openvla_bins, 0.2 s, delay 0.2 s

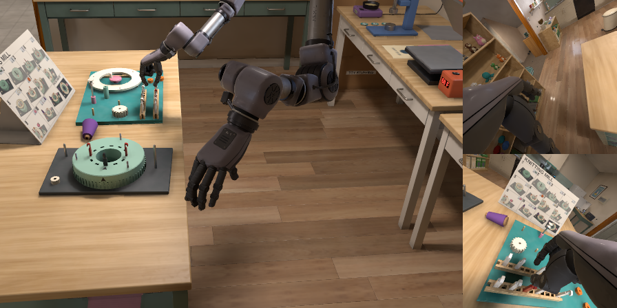R -302 -269 1880, -8 85 53, -98 -17 12, 7, tips 15 31 124, 22 62 125, 5 44 74, -11 40 66, -27 38 59. L -36 67 1028, -3 84 55, 72 -36 59, 96, tips 15 12 123, 26 -105 124, 5 -106 125, -16 -106 122, -40 -102 103. Base. Camera 947, 3 -84 -55

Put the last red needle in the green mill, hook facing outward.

129 129 131 126 130 129 18 128 128 128 128 128 128 128 128 128 128 128 128 128 128 128 128 128 128 128 128 128 255 128 128 128 128 128 128 128 128 128 128 128 128 128 128 128 128 128 128
